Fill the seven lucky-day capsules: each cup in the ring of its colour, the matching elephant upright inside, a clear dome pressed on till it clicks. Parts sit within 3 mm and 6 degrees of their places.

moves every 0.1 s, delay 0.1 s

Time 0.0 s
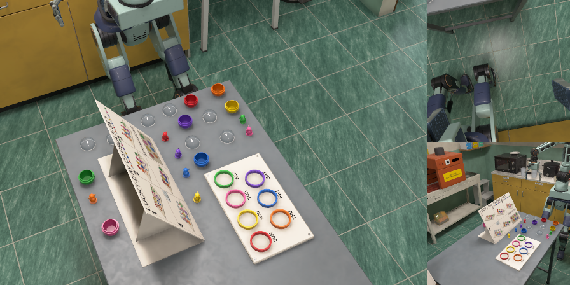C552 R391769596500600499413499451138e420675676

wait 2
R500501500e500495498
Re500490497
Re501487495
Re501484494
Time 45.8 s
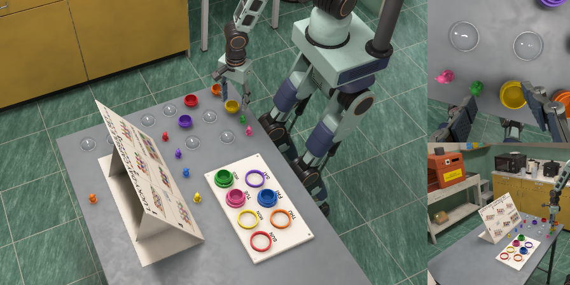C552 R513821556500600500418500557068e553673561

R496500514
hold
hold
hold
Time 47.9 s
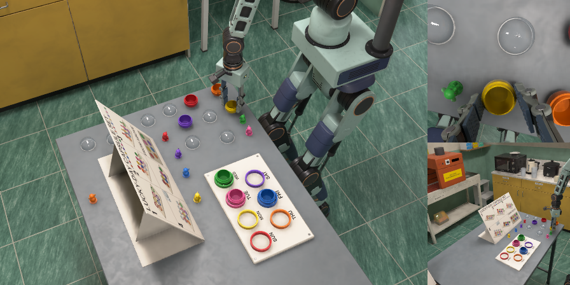C552 R513832558500600500418500557047e542679562

R500489500500500500490
R500476498
R501468486
R502468474501500500500e535485487
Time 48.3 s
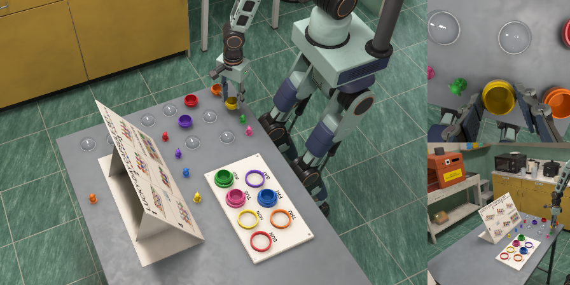C552 R513821554500600499418500557047e550674563

R503475461e531492480
R504485452
R504492448
R504496447
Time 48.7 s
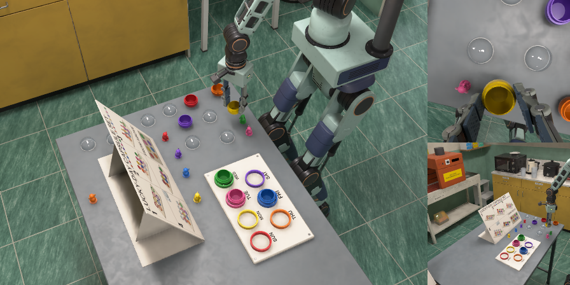C552 R514815536500600501418500557046e561673553

R504499448
R504501448
R505502448
R505503448
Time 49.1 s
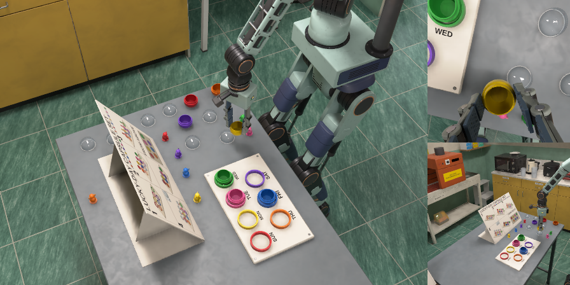C552 R516815510500600501418500557046e564678543

R504503447
R504503448e507519474
R504503448
R505502447
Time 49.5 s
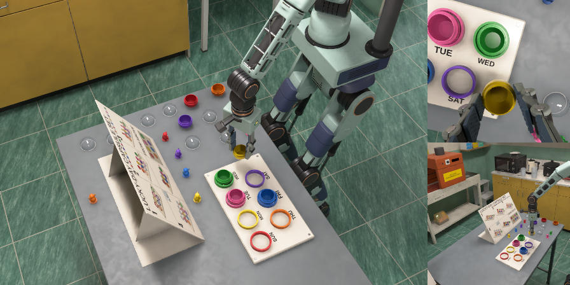C552 R518816490500600501418500557046e566686531

R504500448
R504500449
R504500448
R504500448
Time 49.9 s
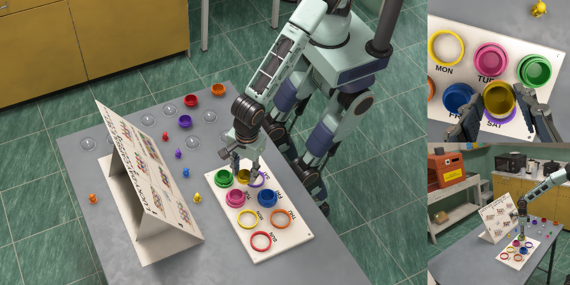C552 R520816467500600501418500557046e567697521

R504501451
R503502456
R502502466
R501501475
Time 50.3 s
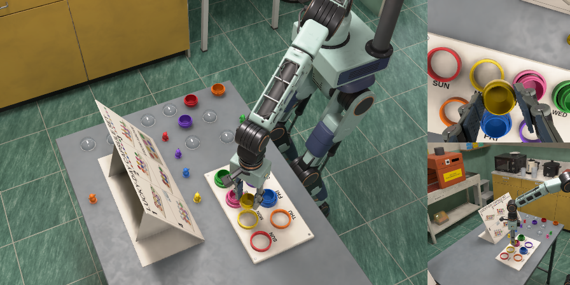C552 R521817446500600501418500557046e566711513

R500501487
hold
R500500500
hold
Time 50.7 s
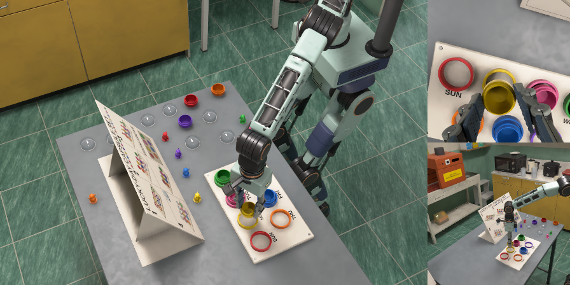C552 R521817444500600500418500557046e566713512

R500502500
R500512500
R500523501
R500524500
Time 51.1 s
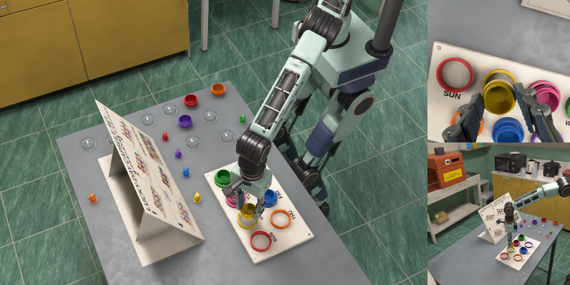C552 R521822444500600500418500557046e565716511

R500518500
R500511500
R500508501
R500504500
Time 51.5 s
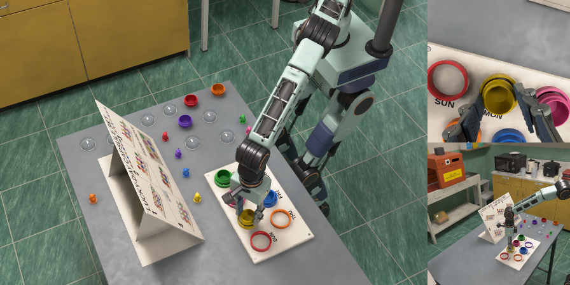C552 R521828444500600500418500557046e565719510

R500502500500500500513
hold
hold
hold
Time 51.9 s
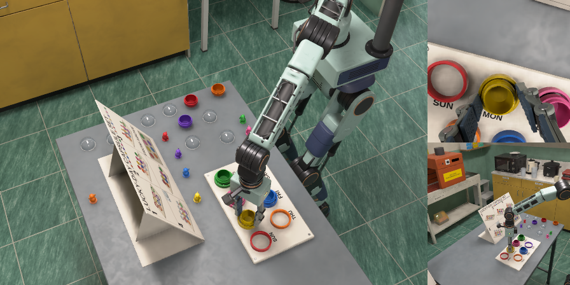C552 R521828444500600500418500557060e565720510

hold
hold
R500488500500501500500e505494500
R498476503
R492475517500503500500
